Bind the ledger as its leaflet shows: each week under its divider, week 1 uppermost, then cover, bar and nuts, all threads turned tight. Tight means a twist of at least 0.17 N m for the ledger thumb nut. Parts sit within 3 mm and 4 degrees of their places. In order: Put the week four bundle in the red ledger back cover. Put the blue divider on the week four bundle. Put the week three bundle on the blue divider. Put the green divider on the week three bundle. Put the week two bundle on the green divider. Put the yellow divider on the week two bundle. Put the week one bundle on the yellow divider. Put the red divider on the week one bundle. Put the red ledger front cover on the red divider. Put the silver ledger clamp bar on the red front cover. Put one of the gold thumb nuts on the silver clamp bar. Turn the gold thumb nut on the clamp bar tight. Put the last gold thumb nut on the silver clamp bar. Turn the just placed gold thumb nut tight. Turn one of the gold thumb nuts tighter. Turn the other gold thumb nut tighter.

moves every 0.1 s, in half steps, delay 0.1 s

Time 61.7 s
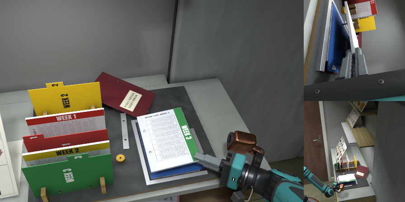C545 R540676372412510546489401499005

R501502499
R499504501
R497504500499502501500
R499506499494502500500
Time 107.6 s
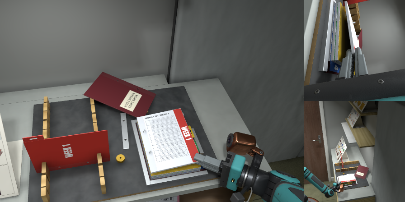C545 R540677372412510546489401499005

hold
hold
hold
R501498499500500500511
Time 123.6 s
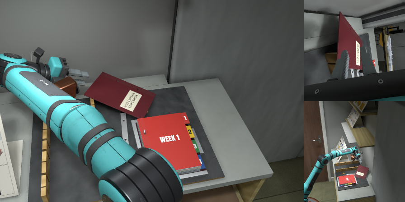C545 R453667440579543544541410515024

R492546502
R498526500500500498500
hold
hold
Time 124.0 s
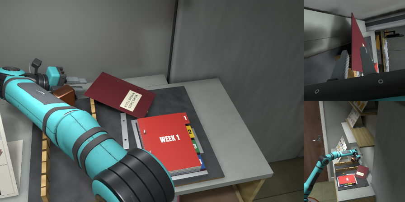C545 R452673440580541545538409515024

hold
hold
R514504506
R528510515
R541518521
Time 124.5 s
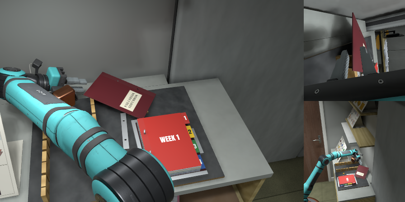C545 R453673441580541545538409515024

R545520523
R543520521
R539518521
R530512515
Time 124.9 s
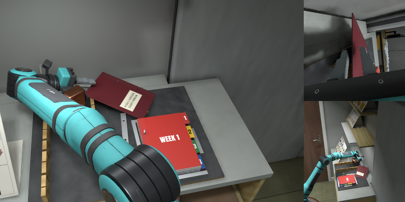C545 R459677445580541545538409515024

hold
hold
hold
hold
R500498498502500500476
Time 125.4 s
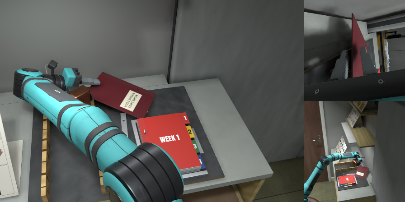C545 R462678446580541545538409515024

hold
hold
hold
R500488498498498504500
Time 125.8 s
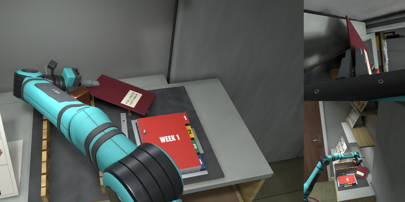C545 R462678447580539545536408514006

R504466496499494506500
R506442494498492506500
R508426492500488508500
R512418490500490508500
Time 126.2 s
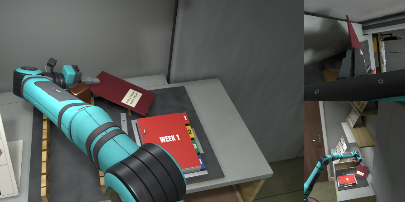C545 R463673446580538547535407515003

R516410486500490508500
R522408480
R523414481500494504500
R517434483
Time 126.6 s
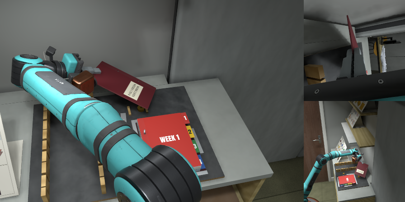C545 R465660445576541551537409517002

R511458489500498500500
hold
R502492496
R502494496500500498500
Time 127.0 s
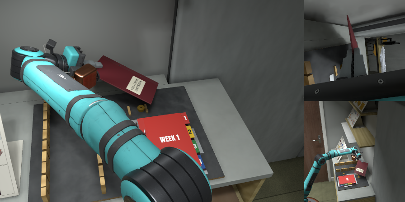C545 R467653443575541552537409518002

hold
R502492496
R513474487
R528450477502500504500
R552428463502502516500
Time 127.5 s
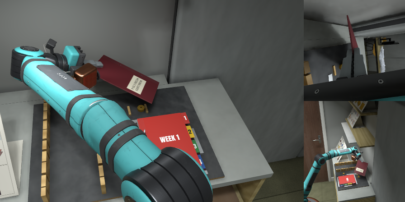C545 R468652443575541552537409518002

R571418450503508532500
R591416442504516550500
R602418434504522564500
R611416430507526574500
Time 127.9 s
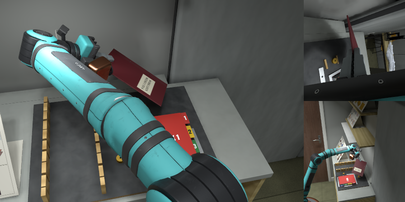C545 R479640435569553549553417514002

R617414425506530580500
R620416422508534586500
R621422419507542590500
R621442415507554592500
